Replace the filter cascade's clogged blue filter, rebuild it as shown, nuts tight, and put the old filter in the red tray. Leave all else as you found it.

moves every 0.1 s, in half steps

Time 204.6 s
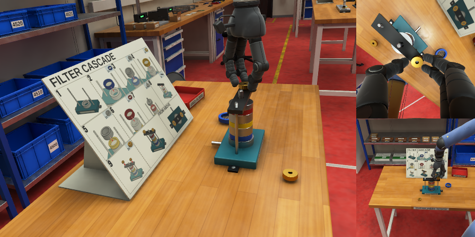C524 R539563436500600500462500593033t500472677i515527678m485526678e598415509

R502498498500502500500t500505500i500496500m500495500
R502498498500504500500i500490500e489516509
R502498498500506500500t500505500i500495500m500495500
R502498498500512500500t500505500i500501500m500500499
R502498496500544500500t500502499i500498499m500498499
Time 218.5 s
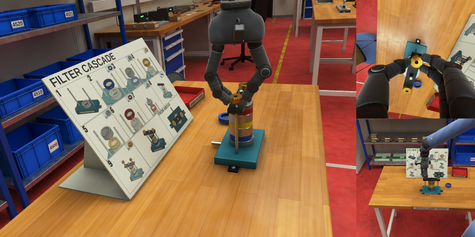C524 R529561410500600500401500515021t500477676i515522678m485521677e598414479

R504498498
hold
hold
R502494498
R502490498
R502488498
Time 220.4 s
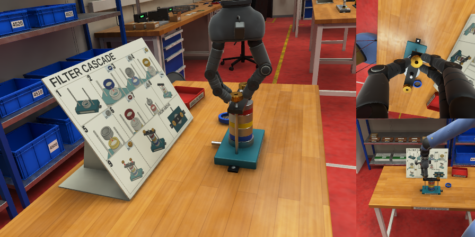C524 R529560410500600500401500515021t500477676i515522678m485521677e598413480

R502504498
R502504498
R504506498
R504506498
hold
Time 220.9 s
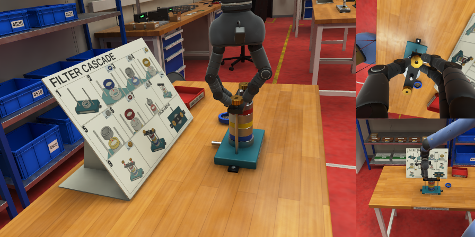C524 R529563410500600500401500515021t500477676i515522678m485521677e597414479

hold
hold
hold
R502498498
R502502498
hold
R502496498
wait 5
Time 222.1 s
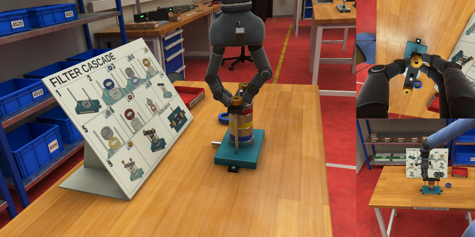C524 R529563410500600500401500515021t500477676i515522678m485521677e597415480

R502498496500544500500e475530524
R501498494500588500500
R500498496500606500500
R500498496500608500500
R500498496502610500500
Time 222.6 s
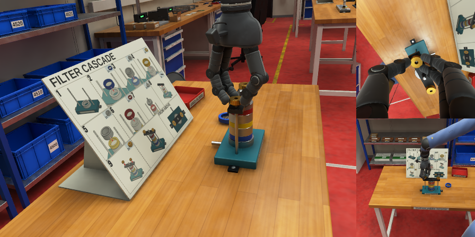C524 R529563409500600499442501581021t500477676i515521678m485521677e591423488

R500498496502610500500
R498500496500608500500
R498498498500608500500e473544523
R500498498500606500500t500507498m500492498
R500498498502604500500
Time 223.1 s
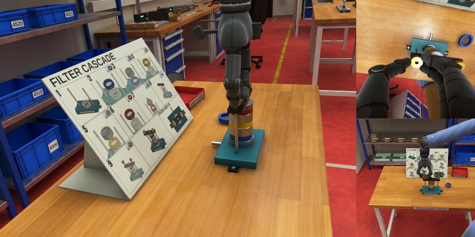C524 R529563409500600500536500593021t500478676i515522678m485521678e584433496

R500498500500604500500e478542514
R500498500500604500500
R500498500500602500500
R500500500502602500500
R502498500502604500500e485536508
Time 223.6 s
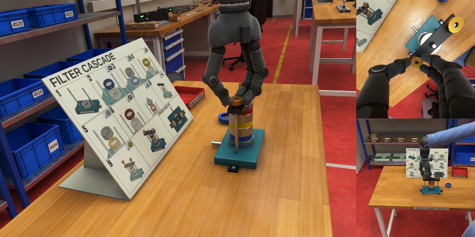C524 R528563410500600500597500525021t500478676i515522678m485521678e580443501

R502500500500604500500
R502498500500602500500
R504498500502602500500e485536506
R504498500502602500500
R504498500500600500500e489530507
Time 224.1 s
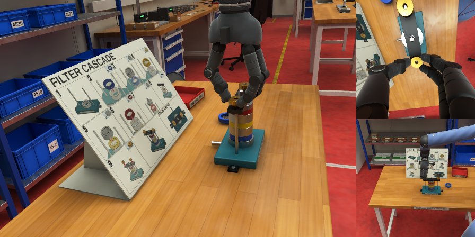C524 R528563410500600500577500436021t500477676i515522678m485521678e577451505

R504498500500598500500
R506498499500596500500
R504498498500598500500e490530503
R506498499500598500500
R506498497502596500500
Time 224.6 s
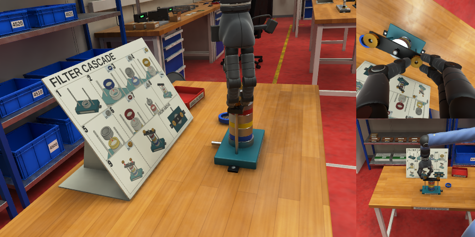C524 R529562410499600500496500400021t500477676i515521678m485521678e574458508

R506498497500594500500e490528499
R506498497500590500500e494518499
R506498497500588500500e496510496
R506498497500588500500e497508494
R504498496500590500500e501492490
